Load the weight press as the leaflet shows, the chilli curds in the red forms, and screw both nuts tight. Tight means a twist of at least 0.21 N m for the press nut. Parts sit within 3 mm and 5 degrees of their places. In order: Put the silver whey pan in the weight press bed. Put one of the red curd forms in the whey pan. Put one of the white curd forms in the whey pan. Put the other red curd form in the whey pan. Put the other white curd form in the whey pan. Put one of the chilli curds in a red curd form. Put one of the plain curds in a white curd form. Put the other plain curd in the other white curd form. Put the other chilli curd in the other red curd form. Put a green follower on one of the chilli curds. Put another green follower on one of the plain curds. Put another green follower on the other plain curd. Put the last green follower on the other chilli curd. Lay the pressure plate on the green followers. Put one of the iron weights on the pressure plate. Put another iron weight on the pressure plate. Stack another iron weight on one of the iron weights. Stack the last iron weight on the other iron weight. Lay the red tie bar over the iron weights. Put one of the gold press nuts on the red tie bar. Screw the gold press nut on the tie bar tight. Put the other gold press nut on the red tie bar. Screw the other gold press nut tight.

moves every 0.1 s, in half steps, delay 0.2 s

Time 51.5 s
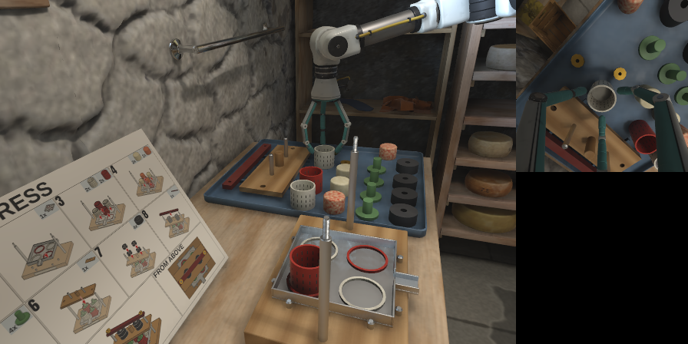C526 R541598489500600500490500400069t500459699i535520700m465521700e629503469

Rt500505500i496497500m505497500
Rt500505500i495498500m505497500
Rt500500501i499500500m505497500
Rt500503500i495497499m505497499
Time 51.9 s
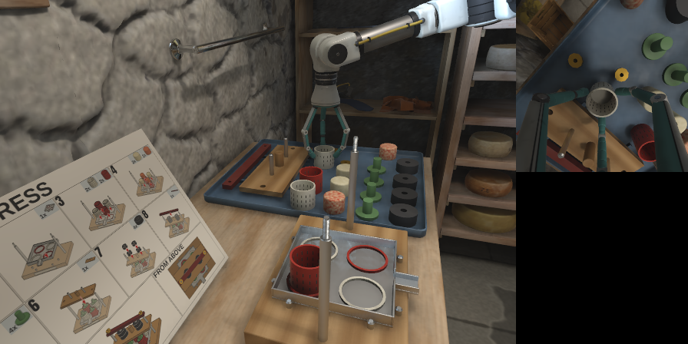C526 R541601489500600500490500400057t500465700i531518700m470517700e628504469

Rt500509498i488493497m512493497
Rt500515496i481489495m518490495
R502490496t500515496m518490495
R500474494
R493454478502498500500t500513497i482489495m518489494
R483438451502496500500
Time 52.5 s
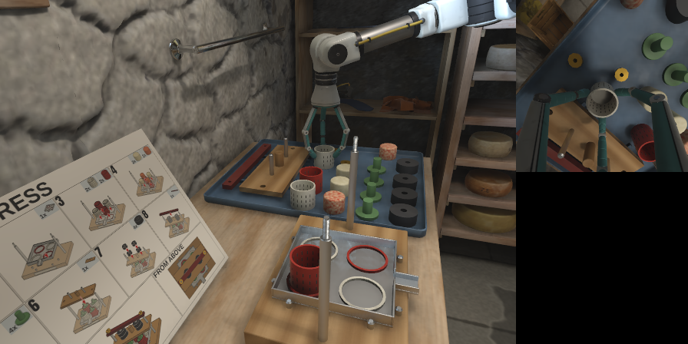C526 R541600489500600500490500400054t500467699i530517699m472517700e629504469

R471428420500492500500e488478499
R462424398500490500500e474476498
R457424387500486500500m517489495e468476496
R455426381500486500500e460480494
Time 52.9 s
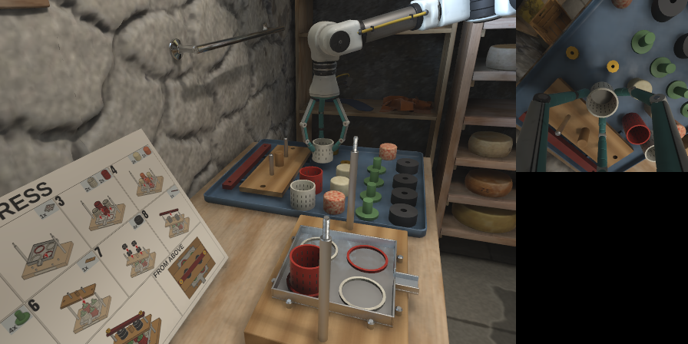C526 R537590479500600500493500400054t500466699i530517699m472517699e628500469

R455426381500484500500e456480491
R455426381498484500500
R455426381498482500500
R457428379500482498500
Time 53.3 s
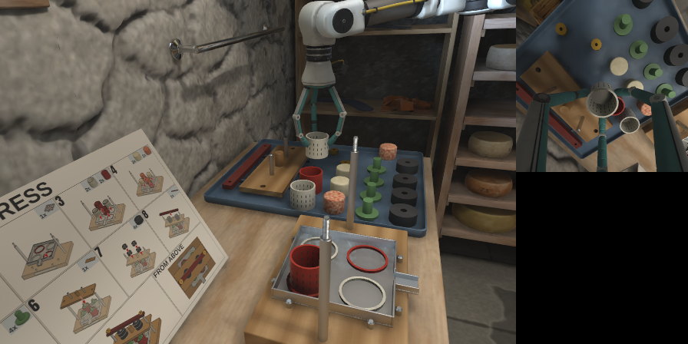C526 R530579461500600501502501400054t500466699i530517699m472517699e621497468

R457430377500482498500
R461434374500482500500e437472478
R463438372498482500500
R470444368498482500500m516488495
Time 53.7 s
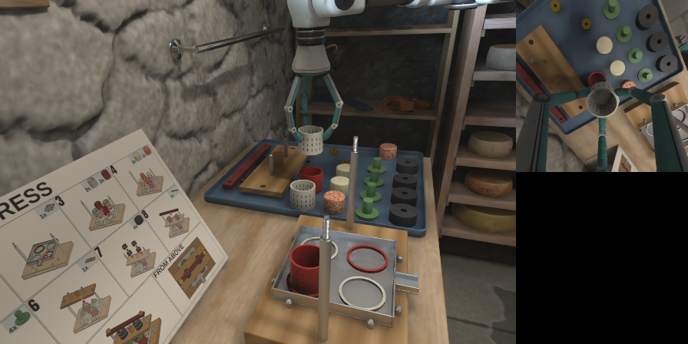C526 R523568442500600501512501401054t500466699i530517699m472517699e611494465

R474452364500482500500
R480460359500482500500
R486470357500480500500e436484466
R496480356498480500500e438488464
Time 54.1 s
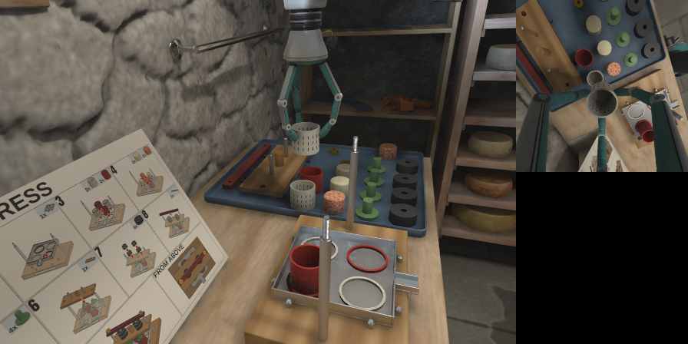C526 R518560421500600501522501402054t500466699i529517699m472516699e600490460

R504492356498480500500e442490465
R515504355498482500500
R522518357500482500500
R532530362500484500500
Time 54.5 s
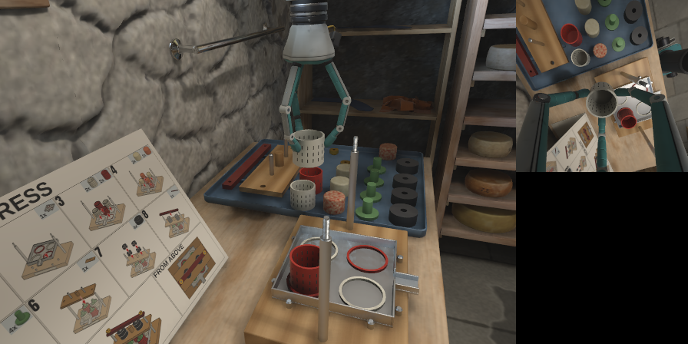C526 R518558398500600500532500405054t500466699i529517699m472516699e590488454

R538540366500484500500
R542548368498484500500
R542556372498484500500e447524453
R541564376498484500500e447530451
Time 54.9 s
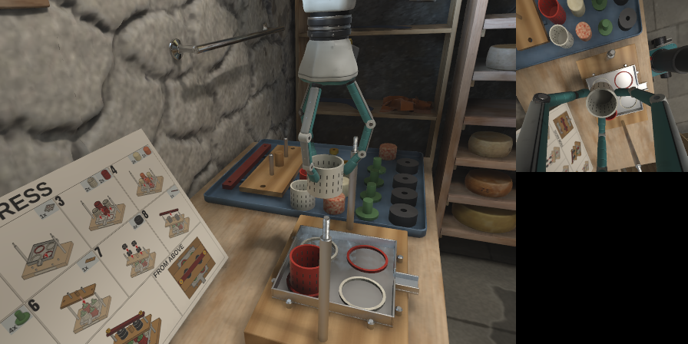C526 R523564377500600501541500409054t500466699i529517699m472516699e581490447

R539574384498486500500
R536586396500486500500
R527586419500490500500
R519576447
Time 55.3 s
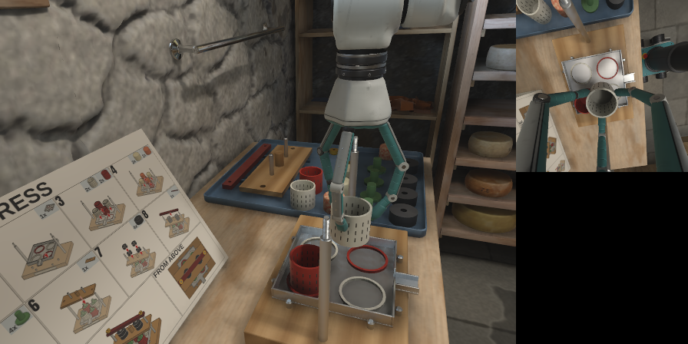C526 R529576358500600500548500412054t500466699i529517699m472516699e572496438

R512558471
R507536486
R502520494i483488495m518490495
R500506498
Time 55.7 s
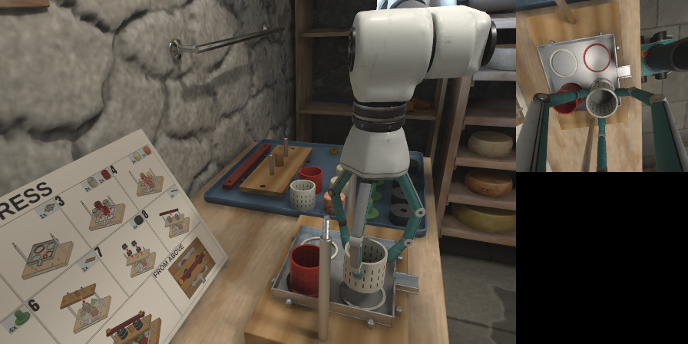C526 R531587352500600500550500414054t500466699i529517699m472516699e568503434

hold
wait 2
Ri482489495m517489495
R502500498
R502504498
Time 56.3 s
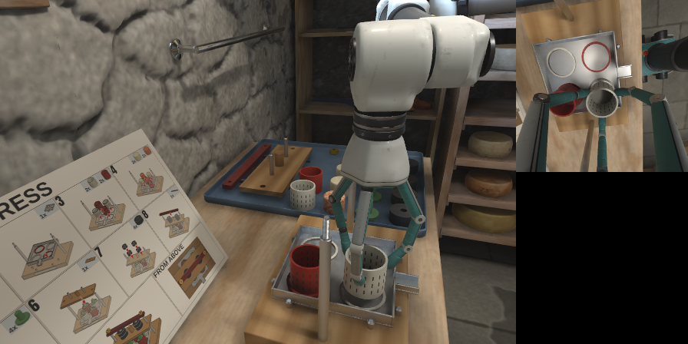C526 R531588352500600500550500414054t500466699i530516699m472517699e569503434

R500510498
R500516498
R500520498
R502522498
R502520498
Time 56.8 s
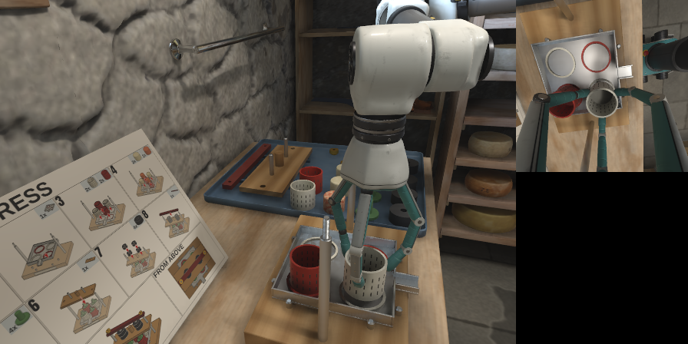C526 R531590352500600500550500414054t500466699i530516699m472517699e569505434

Rm516488495
hold
hold
hold
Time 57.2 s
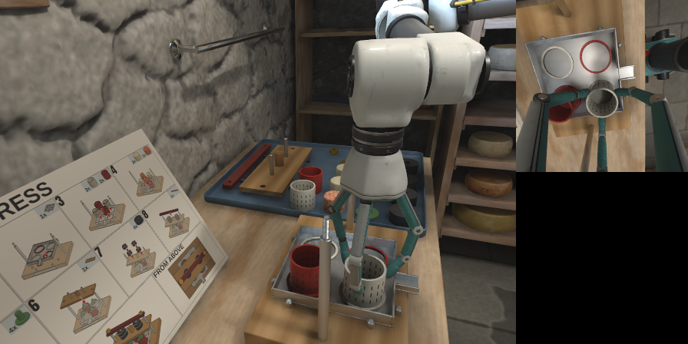C526 R531593352500600500550500414054t500466699i529516699m472516699e569506434

hold
hold
R500500498
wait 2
R500498498t500507499i491495498m509494498
Rt500499500i500500501m500500501
R500496498i501500500m499500500
R500492498t500499500i501500500m499501500
R500478498t500498500i501501500m498501500
R500462502t500497500i502501500m498501500
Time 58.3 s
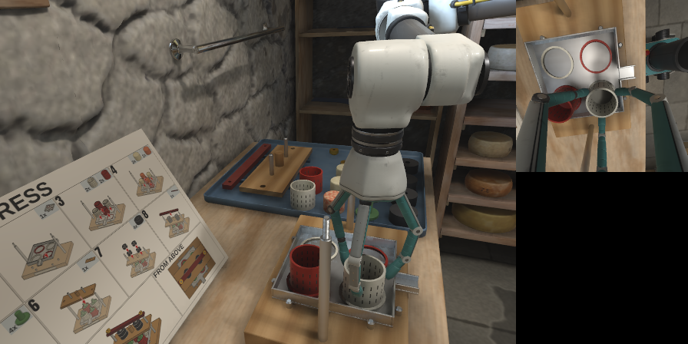C526 R531593352500600500550500414058t500464699i531517699m470517700e569506434

R488448527500508500500t500495500i504502500m495503500
R475444559500516500500t500497501i504502500
R459448592500526500500
R449456613500532500500i501501500e551470555
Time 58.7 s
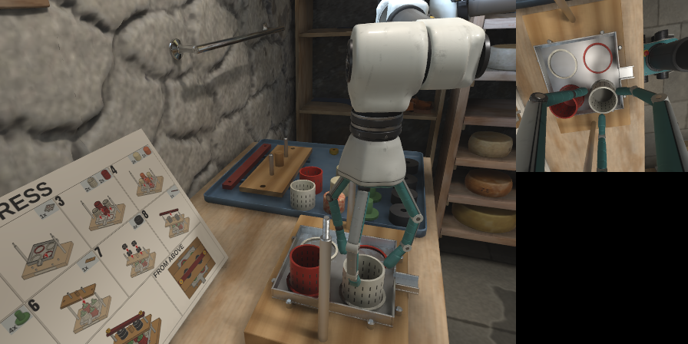C526 R529586355500600500547500412067t500459699i534519699m466520700e570503437

R449464625500538500500e555474555
R448468629500542500500e553476551
R454474634502544500500e557482551
R462482638502546500500e559490550
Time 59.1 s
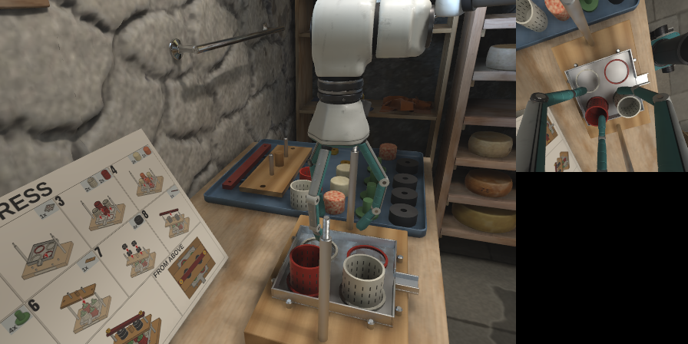C526 R521580374500600500530499405068t500459700i535520699m465520700e579498445

R474490641502548500500e561494548
R486496643502548500500e563498546
R498504644502548500500e571502548
R510512643500548500500e575506547
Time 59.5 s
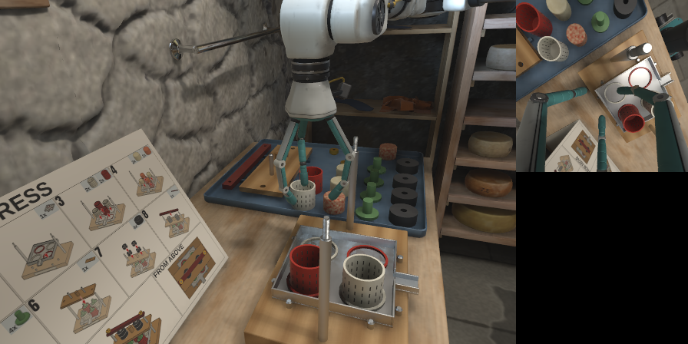C526 R516578397500600500504500400068t500459700i535520699m465520700e588497453

R520520641500548500500
R528524640502548500500
R534528636502546500500
R536532634502542500500
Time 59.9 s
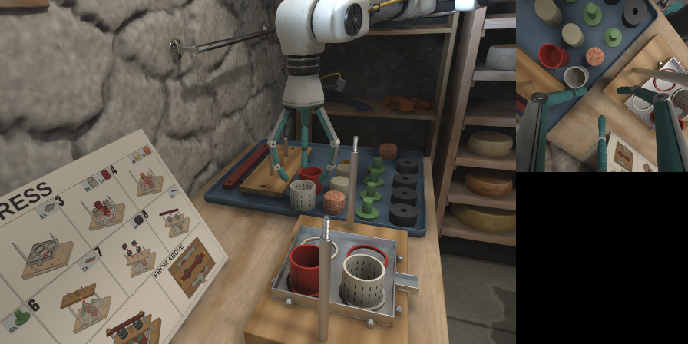C526 R517581420500600499478499403068t500459700i535520699m465520700e600498460

R536532632502538500500e568508528
R535532624502534500500
R530532604502526500500
R523528578
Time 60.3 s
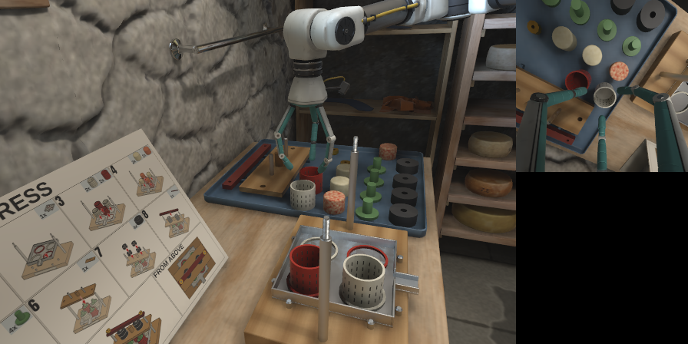C526 R523586442500600500457500410068t500459700i535520699m465520700e611500465

R515522545
R507512520
R504504504
hold
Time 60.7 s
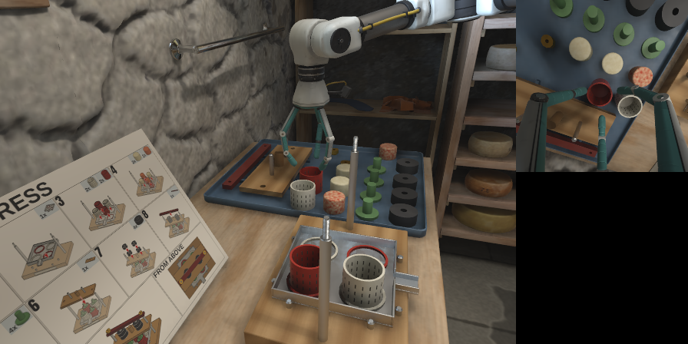C526 R526591452500600500451500413068t500459700i535520699m465520700e615501466

R502498496500502500500
hold
hold
R500498498
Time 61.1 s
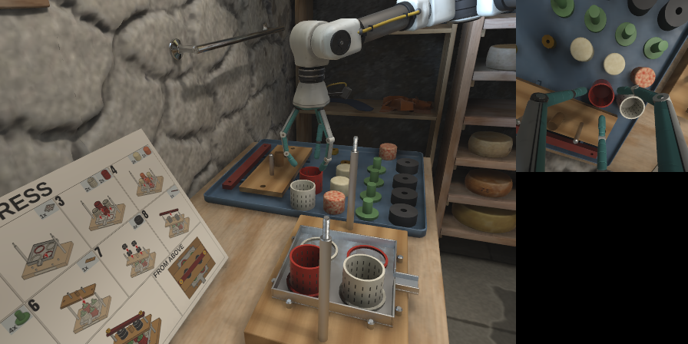C526 R526591452500600500450500413068t500459700i535520699m465520700e615501466

R500504498
R500514498
R502526498500500502500
R502540498
R502544498
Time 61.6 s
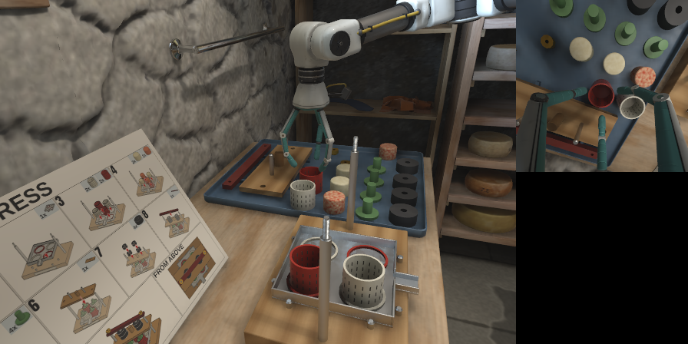C526 R526592452500600500450500413068t500459700i535520699m465520700e615502466

R502540500
R500530498t500506500i496498500m505498500
hold
R500506496t500506500i496498500m504497500
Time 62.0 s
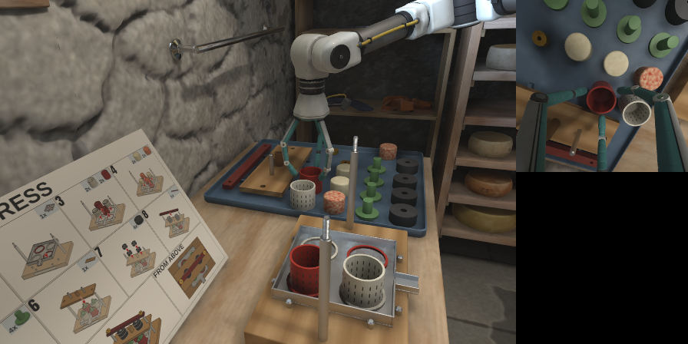C526 R526599452500600500450500413068t500460700i535520699m465520700e615505466

Rt500506500i496498500m504497500
Rt500506500i496498500m504497500
Rt500502499i498499499m502499499
Rt500507498i492495498m509495498
